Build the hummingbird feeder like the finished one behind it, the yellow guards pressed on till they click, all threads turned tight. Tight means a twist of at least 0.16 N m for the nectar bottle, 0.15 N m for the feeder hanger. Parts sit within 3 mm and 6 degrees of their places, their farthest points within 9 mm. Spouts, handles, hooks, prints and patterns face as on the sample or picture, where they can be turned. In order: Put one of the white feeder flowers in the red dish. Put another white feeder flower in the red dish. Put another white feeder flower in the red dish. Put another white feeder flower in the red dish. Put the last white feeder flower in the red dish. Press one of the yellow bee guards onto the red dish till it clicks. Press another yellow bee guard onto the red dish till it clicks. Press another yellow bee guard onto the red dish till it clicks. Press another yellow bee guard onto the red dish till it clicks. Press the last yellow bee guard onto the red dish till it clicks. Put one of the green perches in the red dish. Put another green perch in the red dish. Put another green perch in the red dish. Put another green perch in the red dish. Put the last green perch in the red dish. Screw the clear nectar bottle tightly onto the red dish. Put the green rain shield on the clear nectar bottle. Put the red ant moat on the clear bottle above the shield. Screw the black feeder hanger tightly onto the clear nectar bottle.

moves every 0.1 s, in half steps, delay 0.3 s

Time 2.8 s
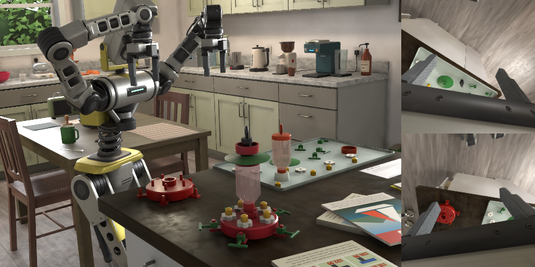C513 R448549653500600500551500586110e387513618 L506550707500600500551499586110e498508777

hold
B500500497
B500500490
B500500481
B500500471
R498500499 B500500462
L499500498 B500500453
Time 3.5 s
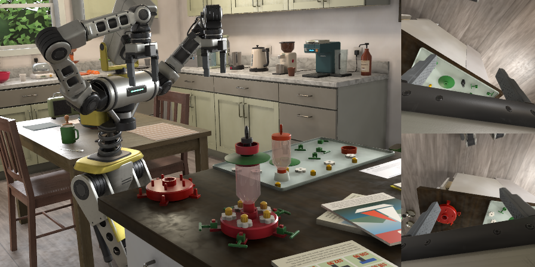C513 R445549652499600500554500584110e384513619 L506550704500600500554500584110e500508775

B500500445
B500500439
B500500433
B500500428
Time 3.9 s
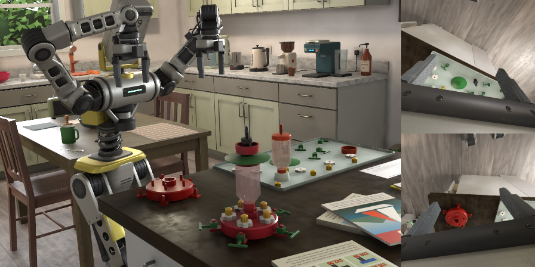C513 R434549648499600500565500576110e369513623 L501550690500600500565500576110e505508761

R498500499 B500500425
B500500422
B500500421
B500500421
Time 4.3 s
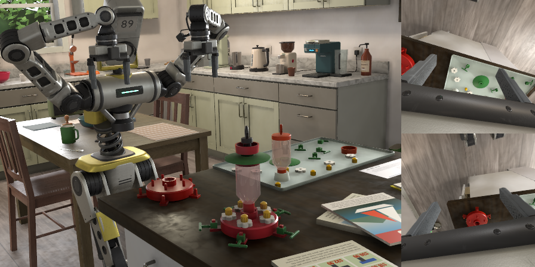C513 R416549644500600500580500560110e347513634 L491550671500600500580499560110e510508739

B500500422
B500500424
B500500427
L500500500 B500500432
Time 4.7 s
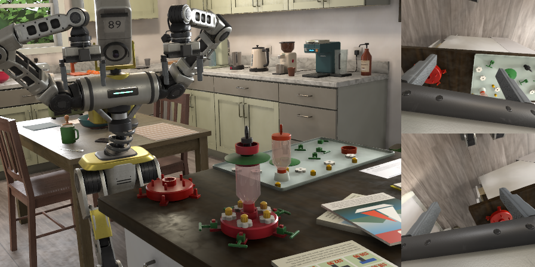C513 R395549644500600500592500539110e326513652 L474550653501600500592499539110e509508714

B500500438
B500500445
B500500452
B500500461
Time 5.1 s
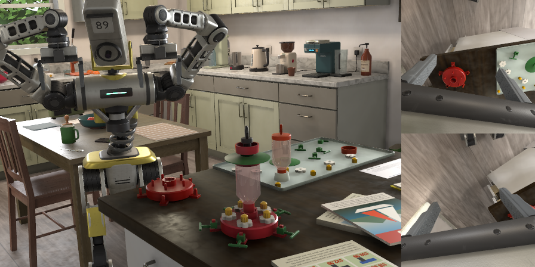C513 R377549649500600500598500519110e311513671 L457550640501600500598499519110e504508693

R502500499 L502500501 B500500470
B500500479
B500500488
L502500501 B503500499
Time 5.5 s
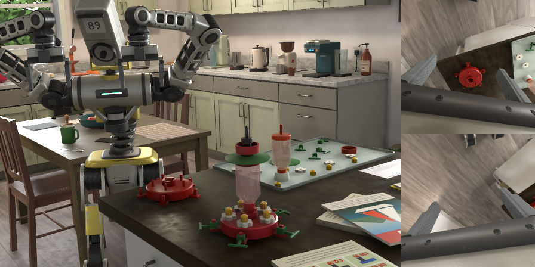C513 R368549653500600500600500506110e305513683 L445550635501600500600499506110e499508681

B512500513
B526501527
B541501540
R504502493 B551502550
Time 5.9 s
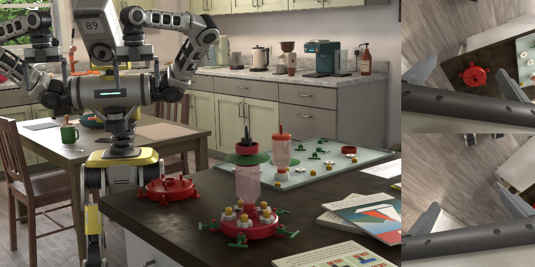C513 R368549652500600500600500506110e305513682 L445549634501600500600499506110e499508679

L503502497 B557503556
B558503558
B555503555
B548502549
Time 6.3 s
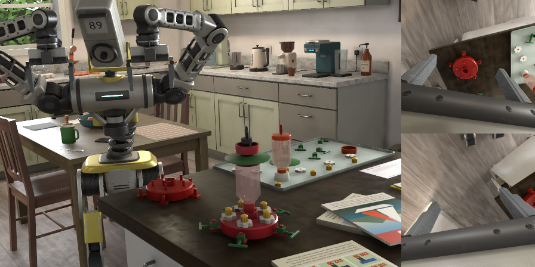C513 R382549625500600500598500520110e316513646 L461550619501600500598499520110e508509672

B538502539
B525501526
L497498503 B510500511
R494498505 L495498503
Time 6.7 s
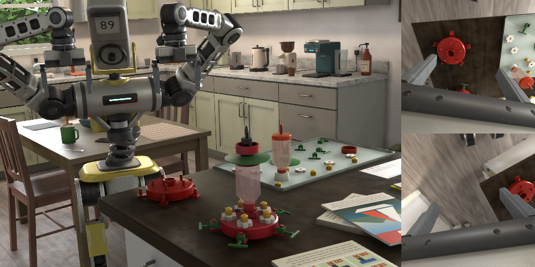C513 R401549601499600501594500535110e332513612 L480550606500600500594500535110e518509666

hold
hold
hold
hold
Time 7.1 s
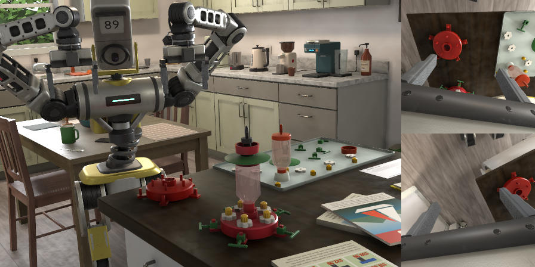C513 R402549599500600500593500536110e334513608 L482550606501600500593499536110e519509666

hold
L510508507500492500460
L524518518500480500460
L541530531500466500460
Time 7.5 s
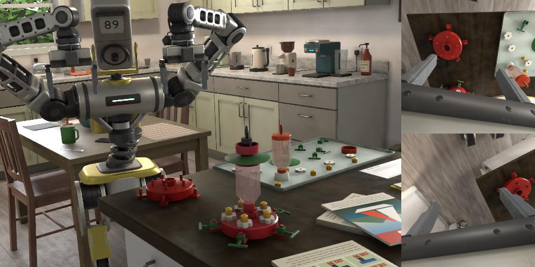C513 R403549599500600500593500536110e334513608 L482550605501600500593499536110e519509666

L554540542500454500475
L561552546500446500500e542522561
L565560547500442500500e547536558
L563564546500440500500e553556552
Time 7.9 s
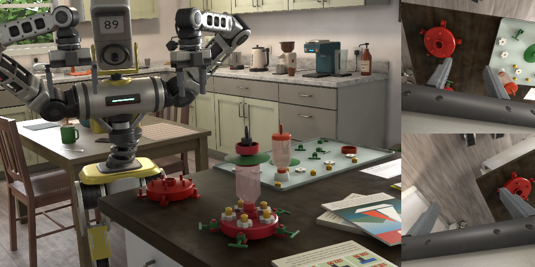C513 R403549599500600500593500536110e334513608 L490556611501600500582500558045e526512674

L559570545502440501500e555570546
L555574540502440501500
L552578537500440500500e538566547
L546584535500440500500e533572542
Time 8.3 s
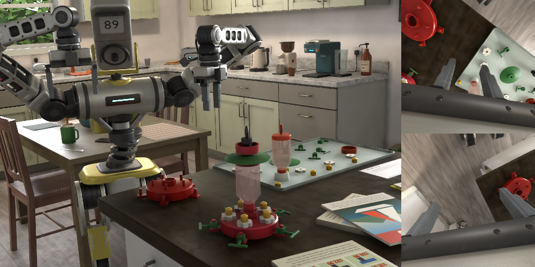C513 R403549599500600500593500536110e334513608 L504570622500600500548500588045e537523686

L539588531500440500500e527574535
L533592523500440500500e520570529
L526594518500442500500e515562526
L519592514500444500500e510554516
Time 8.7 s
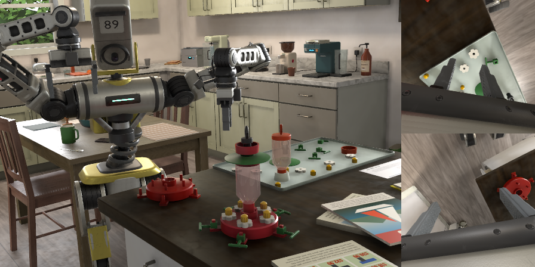C513 R403549599500600500593500536110e334513608 L514589629500600500504500600045e544539695

L512584510501450498500e508544509
L505564504501462498500
L502540501500474500500
L500520500
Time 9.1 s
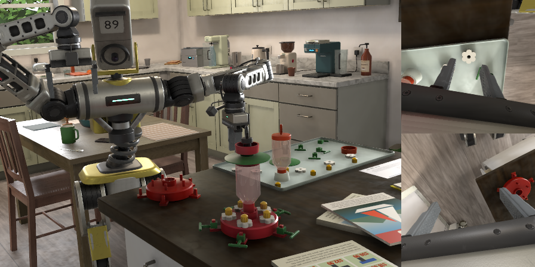C513 R403549599500600500593500537110e334513608 L519609632500600500463500593045e547551699

L500506500500496500500
hold
hold
L500510500
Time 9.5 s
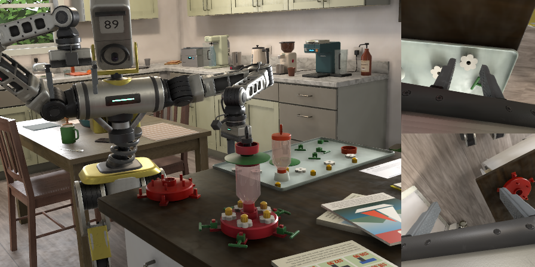C513 R403549599500600500593500536110e334513608 L519615633500600500452500588045e547552699

L501520502500502500500
L501524502
L499522502
L500514500
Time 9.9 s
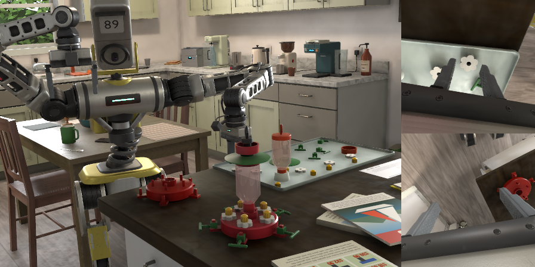C513 R403549599500600500593500536110e334513608 L519617633500600500452500588045e547553699

hold
hold
L500500500498500499486
hold
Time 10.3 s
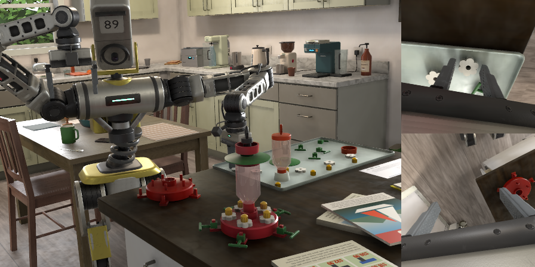C513 R403549599500600500593500536110e334513608 L519620633500600500452500588045e547554698

hold
hold
L500498500500500500495
hold
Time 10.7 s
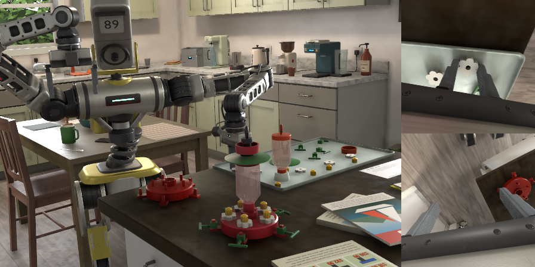C513 R403549599500600500593500536110e334513608 L519620633500600499452501588035e547554699

L500500500
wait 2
L497490497
L490478491
L470472474
L451472456
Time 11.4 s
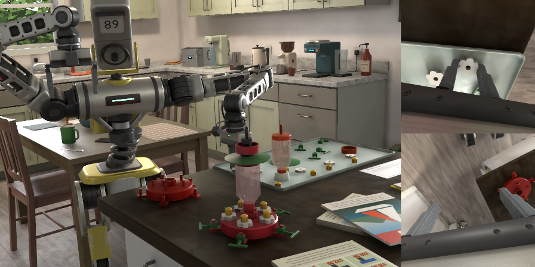C513 R403549599500600500593500536110e334513608 L519620633500600499452501588034e547554699

L435474440
L425474431499502502500
L420474427
L420476427e459462395
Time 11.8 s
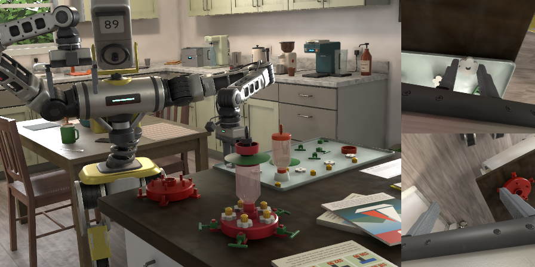C513 R403549599499600500593500536110e334513608 L511614626501600500452501588034e546547685

L420478427500502500500e451466399
L420480427e445474406
L423484430e442482415
L429488437
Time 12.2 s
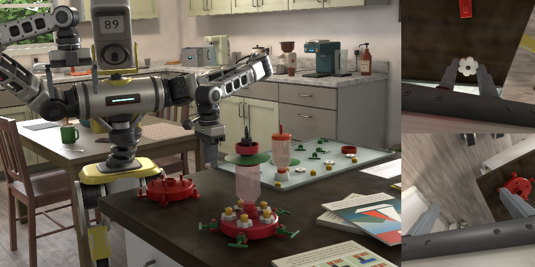C513 R403549599499600500593500536110e334513608 L494608610500600500453500588034e538539661

L448498453
L468506469
L486504485498502499500
hold
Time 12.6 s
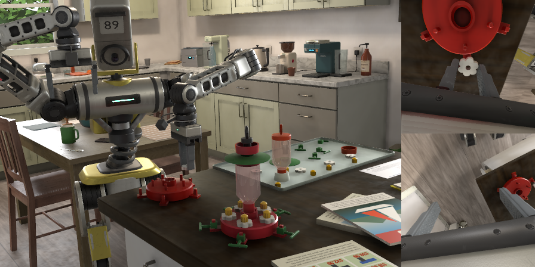C513 R403549599500600500593500536110e334513608 L477605595500600500454500589034e526536645

L500500500
hold
L502502501
L508504500500498500500
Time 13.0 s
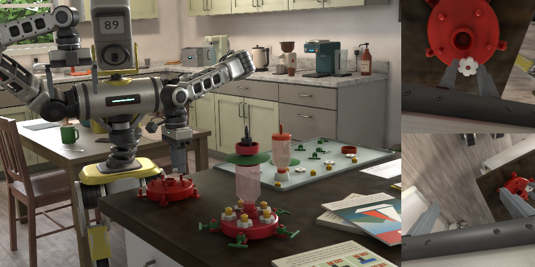C513 R403549599500600500593500536110e334513608 L474606592501600499455501589034e524537643

L513506500
L509504499
hold
hold
hold
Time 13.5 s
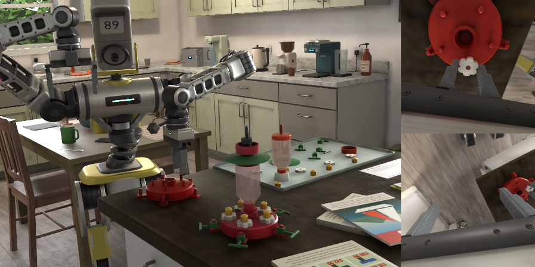C513 R403549599500600500593500536110e334513608 L476607592501600499454501589034e525537644

L498506499
L498512499
L498518499
L499520502
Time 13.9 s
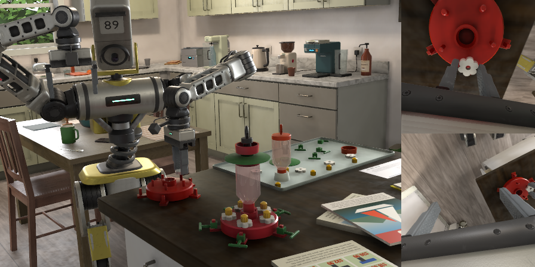C513 R403549599500600500593500536110e334513608 L476608592501600499454501589034e525537643

L499518502
L500514500
L500510500
hold
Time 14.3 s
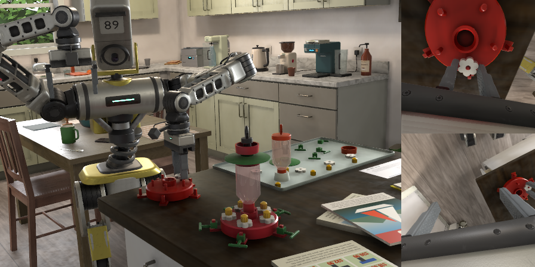C513 R403549599500600500593500536110e334513608 L476611592501600499454501589034e525539643

hold
hold
L500500500500498500510
L500500500500498500505
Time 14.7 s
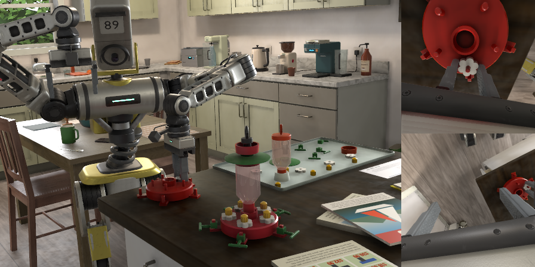C513 R403549599500600500593500536110e334513608 L476613592501600499454501589034e525540642

hold
hold
L500492500
L500478500
L506474502500504500500
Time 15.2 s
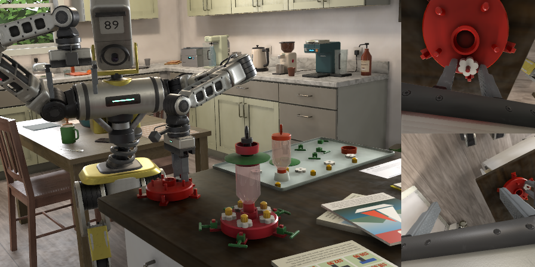C513 R403549599500600500593500536110e334513608 L476613592501600499453501588039e525540642

L516478509500508500500
L535486521500516500506
L557494532499524502500
L573500541502530501500e548506563
